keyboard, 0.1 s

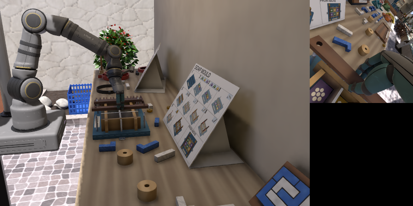R -138 365 1053, 1 100 5, 19 4 -98, 19, tips 13 21 106, 18 52 105, 4 52 105. Base. Camera 490, 0 32 95, 100 0 0

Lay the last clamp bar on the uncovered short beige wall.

> f1 x15
